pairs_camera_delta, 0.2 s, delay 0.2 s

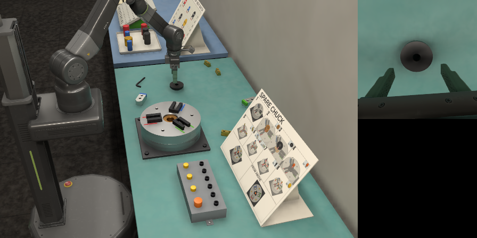R -23 -216 1981, 0 81 58, 9 58 -81, 84. Base. Camera 1051, 0 -81 -59

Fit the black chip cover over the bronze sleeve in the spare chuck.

position x=+0 y=+6 z=+5 rotation rx=+0.4 ry=+0.0 rz=-0.1 | base forward=+0 left=+0 turn_left=+0.0
